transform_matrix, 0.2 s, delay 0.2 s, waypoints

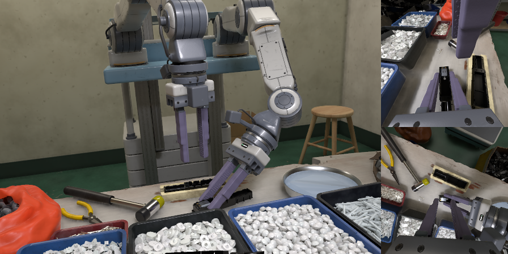R 853 -77 832, -1 0 -100, -27 96 0, 30. L 877 -58 737, 20 -74 -64, -96 -27 0, 25. Camera 1409 -173 1048, -95 16 -28, 18 98 -7
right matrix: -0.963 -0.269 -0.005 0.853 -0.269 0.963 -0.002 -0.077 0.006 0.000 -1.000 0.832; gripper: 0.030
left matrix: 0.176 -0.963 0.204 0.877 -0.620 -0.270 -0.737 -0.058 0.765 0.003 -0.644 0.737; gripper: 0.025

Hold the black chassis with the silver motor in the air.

right matrix: -0.963 -0.269 -0.005 0.854 -0.269 0.963 -0.002 -0.078 0.006 0.000 -1.000 0.833
left matrix: 0.163 -0.967 0.198 0.864 -0.627 -0.256 -0.735 -0.061 0.762 -0.004 -0.648 0.782; gripper: 0.000
